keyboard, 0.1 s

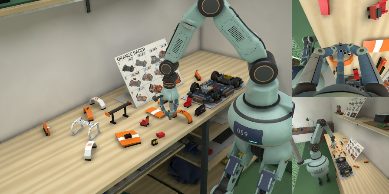R 77 858 1496, 0 100 0, -13 0 99, 7, tips 0 -10 146, 12 7 146, -10 6 146. Base. Camera 928, -2 45 89, 100 5 0

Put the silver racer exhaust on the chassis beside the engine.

> d2 r13 w2 e1 x7
